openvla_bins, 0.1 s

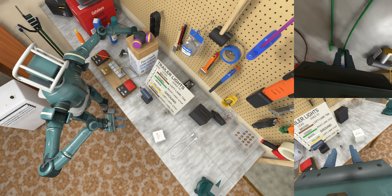R -156 165 977, 81 3 59, 18 94 -29, 40. L -190 -585 1513, -35 17 92, -32 90 -29, 11. Base. Camera 1274, 0 -32 -95

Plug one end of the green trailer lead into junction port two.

128 128 128 128 128 128 94 131 127 119 127 128 117 1 128 128 128
